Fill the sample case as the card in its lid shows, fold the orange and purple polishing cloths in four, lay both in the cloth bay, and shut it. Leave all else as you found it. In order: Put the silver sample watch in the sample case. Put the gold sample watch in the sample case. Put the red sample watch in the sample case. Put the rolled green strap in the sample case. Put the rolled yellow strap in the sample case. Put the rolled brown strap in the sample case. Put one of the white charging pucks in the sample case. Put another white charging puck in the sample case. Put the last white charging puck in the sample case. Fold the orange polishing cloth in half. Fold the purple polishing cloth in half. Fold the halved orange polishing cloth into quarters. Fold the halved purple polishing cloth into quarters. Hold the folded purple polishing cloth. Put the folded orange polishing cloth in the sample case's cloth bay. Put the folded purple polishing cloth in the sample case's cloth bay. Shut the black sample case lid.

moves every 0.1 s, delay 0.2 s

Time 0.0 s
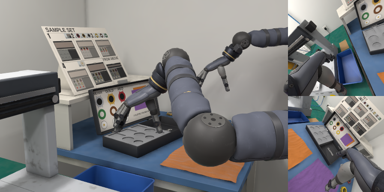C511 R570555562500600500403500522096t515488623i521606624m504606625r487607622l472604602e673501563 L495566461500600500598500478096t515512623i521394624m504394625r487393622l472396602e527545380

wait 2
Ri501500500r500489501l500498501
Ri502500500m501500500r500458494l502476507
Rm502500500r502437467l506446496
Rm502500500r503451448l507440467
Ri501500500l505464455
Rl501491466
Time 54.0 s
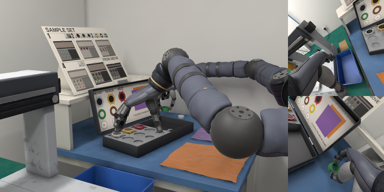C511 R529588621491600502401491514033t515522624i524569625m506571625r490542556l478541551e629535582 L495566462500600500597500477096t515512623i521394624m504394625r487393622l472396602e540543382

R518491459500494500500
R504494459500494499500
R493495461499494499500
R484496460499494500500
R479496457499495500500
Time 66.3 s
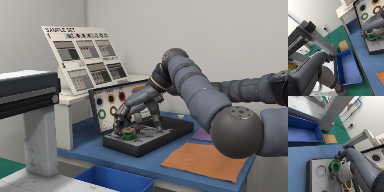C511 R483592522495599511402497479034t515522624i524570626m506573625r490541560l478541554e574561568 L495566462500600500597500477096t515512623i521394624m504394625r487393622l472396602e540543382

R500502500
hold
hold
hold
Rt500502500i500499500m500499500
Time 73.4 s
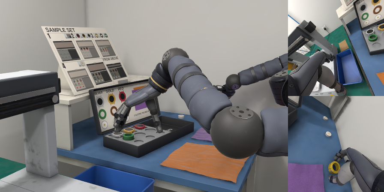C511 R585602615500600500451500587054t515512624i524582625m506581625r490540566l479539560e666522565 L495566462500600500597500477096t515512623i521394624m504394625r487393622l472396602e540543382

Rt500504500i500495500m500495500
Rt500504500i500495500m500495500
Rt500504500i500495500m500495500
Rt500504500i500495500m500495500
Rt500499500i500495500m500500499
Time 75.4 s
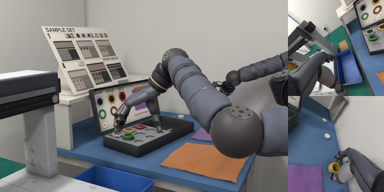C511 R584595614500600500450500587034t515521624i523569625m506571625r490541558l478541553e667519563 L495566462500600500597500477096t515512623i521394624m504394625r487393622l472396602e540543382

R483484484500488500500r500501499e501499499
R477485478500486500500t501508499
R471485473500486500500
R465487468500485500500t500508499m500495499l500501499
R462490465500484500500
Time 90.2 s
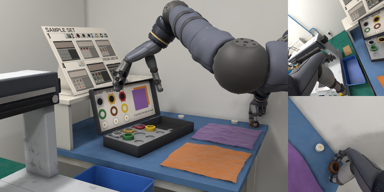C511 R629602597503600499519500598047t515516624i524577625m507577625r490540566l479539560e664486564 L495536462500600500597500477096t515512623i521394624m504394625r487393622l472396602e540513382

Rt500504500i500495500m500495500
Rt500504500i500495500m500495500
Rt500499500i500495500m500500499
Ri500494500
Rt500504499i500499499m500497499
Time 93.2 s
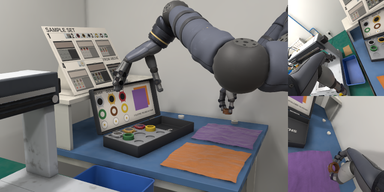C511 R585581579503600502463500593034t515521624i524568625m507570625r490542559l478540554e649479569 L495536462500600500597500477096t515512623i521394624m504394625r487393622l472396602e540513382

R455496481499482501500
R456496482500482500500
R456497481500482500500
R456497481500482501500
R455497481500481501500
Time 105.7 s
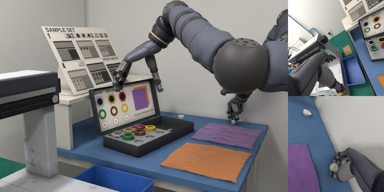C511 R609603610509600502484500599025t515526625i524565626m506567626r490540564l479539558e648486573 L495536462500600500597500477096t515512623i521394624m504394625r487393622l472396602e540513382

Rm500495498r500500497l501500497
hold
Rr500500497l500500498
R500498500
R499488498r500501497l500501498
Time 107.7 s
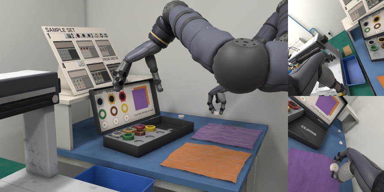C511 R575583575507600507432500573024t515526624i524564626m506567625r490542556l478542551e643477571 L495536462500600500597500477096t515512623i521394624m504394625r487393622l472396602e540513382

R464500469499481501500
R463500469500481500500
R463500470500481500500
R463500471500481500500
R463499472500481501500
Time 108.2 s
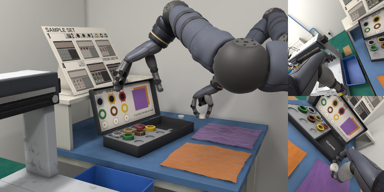C511 R555583559505600508411500546024t515526624i524564626m506567625r490542556l478542551e631487578 L495536462500600500597500477096t515512623i521394624m504394625r487393622l472396602e540513382

R463499472500481501500
R463500473499481501500
R464500473499481500500
R464499474500481500500
R465499475500482501500
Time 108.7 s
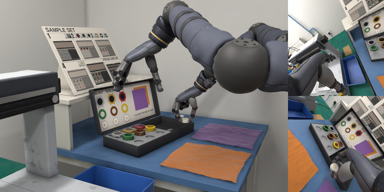C511 R536583544501600508401500512024t515526624i524564626m506567625r490542556l478542551e619503583 L495536462500600500597500477096t515512623i521394624m504394625r487393622l472396602e540513382

R466499475500482501500
R467500475500482501500
R467500475500483500500
R468500476500484500500
R469501476500484501500
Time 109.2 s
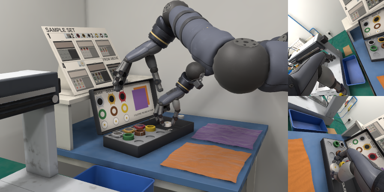C511 R517583531499600508402500480024t515526624i524564626m506567625r490542556l478542551e605525581 L495536462500600500597500477096t515512623i521394624m504394625r487393622l472396602e540513382

R471503476501484501500
R473504477501485501500
R475505480500486500500t501510499i499494498r500501500e474516485
R478506484500488500500e478511487
R481507488500489501500
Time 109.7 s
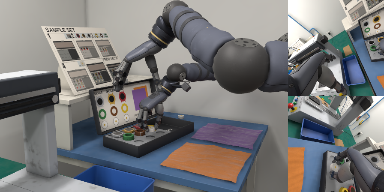C511 R502585519496600508412500453024t515526624i524564626m506567625r490543556l478542551e589538573 L495536462500600500597500477096t515512623i521394624m504394625r487393622l472396602e540513382

R485512492500492501500t501509498i499496499m501496499
R488515495500496500500t501508498l500500501
R494511497m500497499r500499501
R498504499l501499501
Rr500499502l501499501
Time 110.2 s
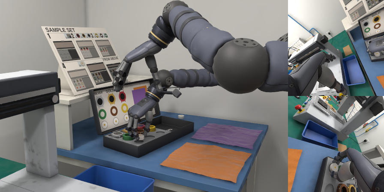C511 R494590515495600507418501443024t515526625i523564626m507567625r490543556l478542551e582543568 L495536462500600500597500477096t515512623i521394624m504394625r487393622l472396602e540513382

hold
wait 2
R500500501
R499501501
R499502501
R500503500
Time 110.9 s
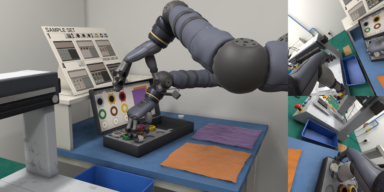C511 R494591515495600507418500443024t515526625i523564626m506567625r490542558l478541552e583543568 L495536462500600500597500477096t515512623i521394624m504394625r487393622l472396602e540513382

R501503500
R500503499
hold
hold
hold
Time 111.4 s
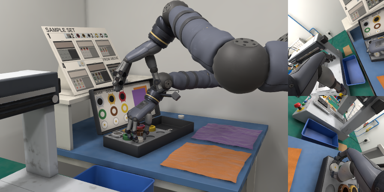C511 R494592515495600507418500443024t515526625i523564626m506567625r490542558l478541552e583544568 L495536462500600500597500477096t515512623i521394624m504394625r487393622l472396602e540513382

Rt501507499i500497499l500500501
Rt501506499r500500501
Rl501500502
Rm500498499r500500501
Rr500500501
Rt501506499l500499501
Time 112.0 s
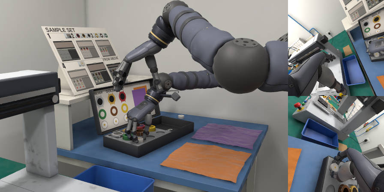C511 R494592515495600507418500443025t515526625i524564626m506567625r490542559l479541554e583544568 L495536462500600500597500477096t515512623i521394624m504394625r487393622l472396602e540513382

Rt501504499i499498500m500498500
Rt500501500i500499500m500499500l500501500
Rt500499500i500501500m500501500l500501499
Rt500498500i500502500m500502500
Rt500497500i500503500m500504500
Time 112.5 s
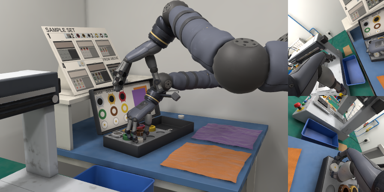C511 R494592515495600507418500443027t515524625i524565626m506567625r490542560l478541555e583544568 L495536462500600500597500477096t515512623i521394624m504394625r487393622l472396602e540513382

Rt500496500i500504500m500504500
Rt500496500i500507500m500504500r500500502l501499502
Rm500502500l501498503
Rt500500499r500500502l501499504
Rr500500502l500499502
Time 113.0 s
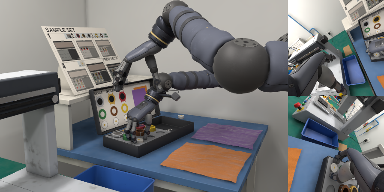C511 R494592515495600507418500443038t515520625i524572626m506573625r490542562l479540556e583544568 L495536462500600500597500477096t515512623i521394624m504394625r487393622l472396602e540513382

Rr500500502l500500502
Rr500500502
hold
Rr500499501
Rr500499501
hold
Rr500499501
R501498500m500501500
R501489500
R501480501t500499501i500501500
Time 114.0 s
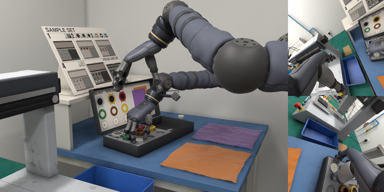C511 R494592515495600507418500443038t515521624i524573626m506573626r490540566l479539559e583544568 L495536462500600500597500477096t515512623i521394624m504394625r487393622l472396602e540513382

R502481502499503500500
R505488505499508500500t500498500m500501500
R511492511499511500500
R518493517499512500500i500502500m500502500
R525494525499513499500t500499500
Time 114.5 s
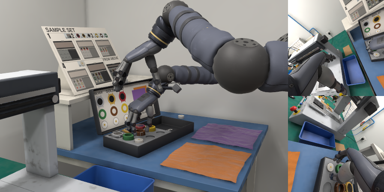C511 R496584517496600507413500451041t515519624i524574626m506575626r490540566l479539559e585540571 L495536462500600500597500477096t515512623i521394624m504394625r487393622l472396602e540513382

R529494531499514499500t500498500m500502500
R533496536499515499500
R534497539499516500500t500498500i500502500m500502500
R532498540499516499500
R529498540499515499500
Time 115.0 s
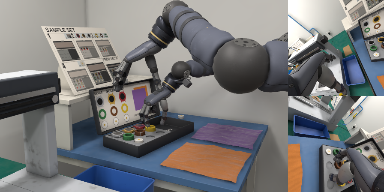C511 R512582534498600506403499476045t515517624i524577626m506577626r490540566l479539559e604525581 L495536462500600500597500477096t515512623i521394624m504394625r487393622l472396602e540513382

R526500539499514499500
R524501540499513500500
R522501541499513500500
R522501542499513500500
R522501543499513500500e520473495
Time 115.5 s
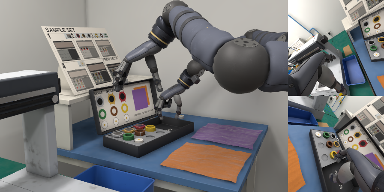C511 R526582556499600504400499502047t515516624i524578626m506578626r490540566l479539559e619502582 L495536462500600500597500477096t515512623i521394624m504394625r487393622l472396602e540513382

R522502544499512500500
R521502544499512500500
R520502544499513500500
R517502544499513500500
R515503544499513500500
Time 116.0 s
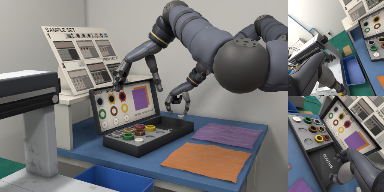C511 R537583579500600501403499525047t515516624i524578626m506578626r490540566l479539559e627490579 L495536462500600500597500477096t515512623i521394624m504394625r487393622l472396602e540513382

R513504543499512499500
R512504543499511499500
R509504541500509500500
R507506540501508500500
R505508538501507500500
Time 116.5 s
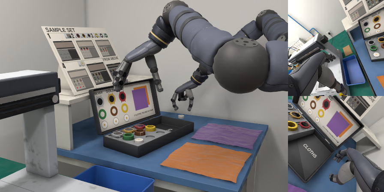C511 R544585602500600500411500545047t515516624i524578626m506578626r490540566l479539559e627486578 L495536462500600500597500477096t515512623i521394624m504394625r487393622l472396602e540513382

R504510537500506500500
R503510536500506500500
R501510534500506500500
R501510532500506500500
R501510530501505500500
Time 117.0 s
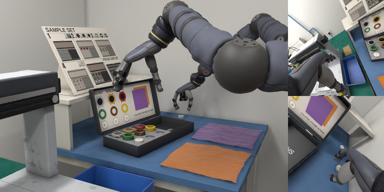C511 R546590621500600499416500555047t515516624i524578626m506578626r490540566l479539559e623492580 L495536462500600500597500477096t515512623i521394624m504394625r487393622l472396602e540513382

R500510527501505500500
R499509523501504500500
R499505513
R500501505500501500500
hold
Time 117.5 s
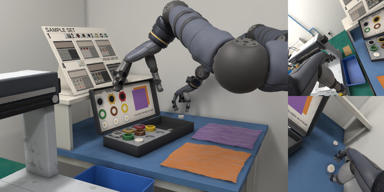C511 R546595633500600500421500561047t515516624i524578626m506578626r490540566l479539559e620502582 L495536462500600500597500477096t515512623i521394624m504394625r487393622l472396602e540513382

hold
hold
hold
R500503500
R500506500i500499500m500499500
R501509499
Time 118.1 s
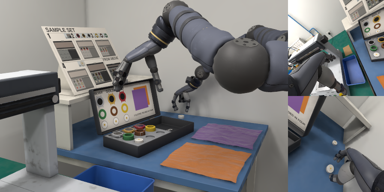C511 R546595634500600500421500561047t515516624i524578626m506578626r490540566l479539559e620502582 L495536462500600500597500477096t515512623i521394624m504394625r487393622l472396602e540513382

R500511499t500501500
R500512499
R500511500i500499500m500499500
R500510500
R500508500
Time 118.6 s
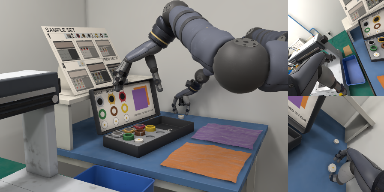C511 R546600634500600500421500561045t515517624i524577626m506577626r490540566l479539559e618505583 L495536462500600500597500477096t515512623i521394624m504394625r487393622l472396602e540513382

R500504500
hold
hold
Rt500504500i500494500m500495500
Rt500505500i500493500m500494500
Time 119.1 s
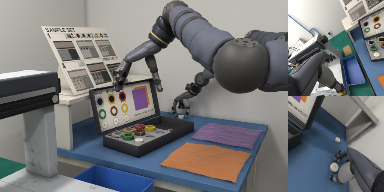C511 R546603634500600500421500561044t515517624i524576626m506576626r490540566l479539559e618507583 L495536462500600500597500477096t515512623i521394624m504394625r487393622l472396602e540513382

Rt500505500i500493500m500494500
Rt500504500i500493500m500494500
Rt500504500i500493500m500494500
Rt500504500i500493500m500494500
Rt500502500i500492500m500494500
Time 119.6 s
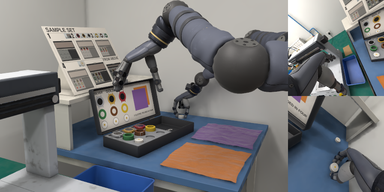C511 R546603634500600500421500561028t515523625i524565626m506567626r490540566l479539559e618507583 L495536462500600500597500477096t515512623i521394624m504394625r487393622l472396602e540513382

Rt500504499i499497499m500498499
Rt501509498i499496498m500497498r500501498l500500499
Rt501512498r500500497l501500497
Ri499494498m500496498r500500497
Rm500495498r500500497l501501497
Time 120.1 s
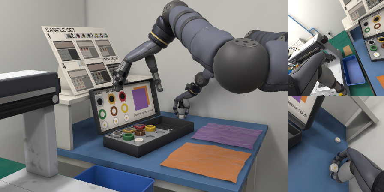C511 R546603634500600500421500561025t515524624i524563626m506565625r490540564l479539558e618507583 L495536462500600500597500477096t515512623i521394624m504394625r487393622l472396602e540513382

Rr500500497
Rr500500497l500500498
Rr500500497l500500498
R500498499
R500488499r500501497l500501498
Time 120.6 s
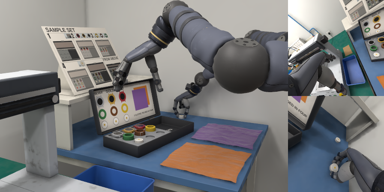C511 R546603634500600500421500561024t515524625i524562626m507565625r490540560l479540554e618507583 L495536462500600500597500477096t515512623i521394624m504394625r487393622l472396602e540513382

R500477498
R500474496501498500500
R500478491500495500500r499501499l500501499
R499481484500491500500
R499484476500488500500
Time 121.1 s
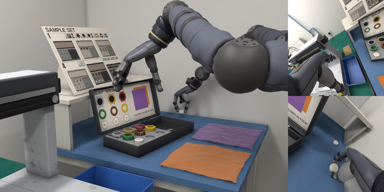C511 R546593632500600500419500559024t515524625i524562626m507565625r490541557l478541552e621500582 L495536462500600500597500477096t515512623i521394624m504394625r487393622l472396602e540513382

R499486466500487500500r500502499
R498486457499486500500
R497488450499485500500
R496490446500485500500
R495494447500485500500
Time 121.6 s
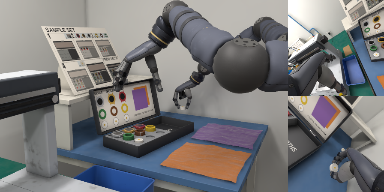C511 R545586613500600500407500538024t515524625i524562626m507565625r490543556l478542551e627491580 L495536462500600500597500477096t515512623i521394624m504394625r487393622l472396602e540513382

R492496449499485500500
R489497451499484500500
R487498452499484500500
R485499451499484500500
R483499451500484500500
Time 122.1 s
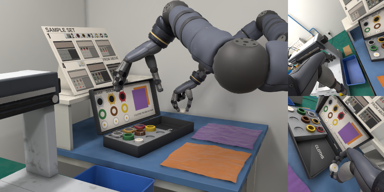C511 R540583586500600500400500510024t515524625i524562626m507565625r490543556l478542551e627487579 L495536462500600500597500477096t515512623i521394624m504394625r487393622l472396602e540513382

R482498452500484500500
R481498453499485500500
R480499454499485500500
R480500456500485500500
R480500458500485501500
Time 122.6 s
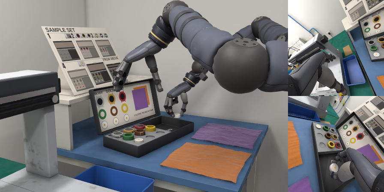C511 R530583561500600500402500481024t515524625i524562626m507565625r490543556l478542551e622496581 L495536462500600500597500477096t515512623i521394624m504394625r487393622l472396602e540513382

R479499460499485501500
R477500462499487500500
R474501464500489500500
R472504468500489500500
R471506471500490501500
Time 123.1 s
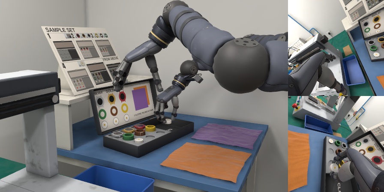C511 R518583540500600500410500457024t515524625i524562626m507565625r490543556l478542551e610517583 L495536462500600500597500477096t515512623i521394624m504394625r487393622l472396602e540513382

R474507476500491501500
R478509481500492500500
R483513488500494500500
R488516493
R495511497
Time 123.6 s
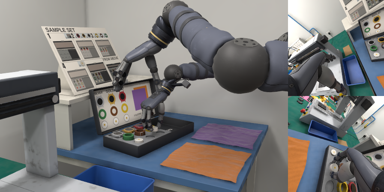C511 R505588529500600500418500443024t515524625i524562626m507565625r490543556l478542551e596536577 L495536462500600500597500477096t515512623i521394624m504394625r487393622l472396602e540513382

R499504499
hold
hold
hold
R500501500
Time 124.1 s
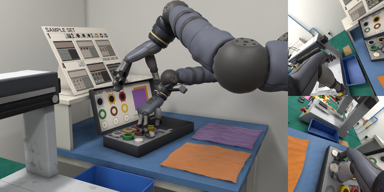C511 R504591528500600500418500443024t515524625i524562626m507565625r490543556l478542551e595538576 L495536462500600500597500477096t515512623i521394624m504394625r487393622l472396602e540513382

hold
R500502500
R500502500
R500503500
R500502500
R500501500
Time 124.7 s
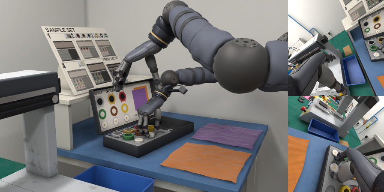C511 R504592528500600500418500443024t515524625i524562626m507565625r490543556l478542551e595538575 L495536462500600500597500477096t515512623i521394624m504394625r487393622l472396602e540513382

hold
Rt502511497m499496499
hold
hold
Rt501509498i499495499
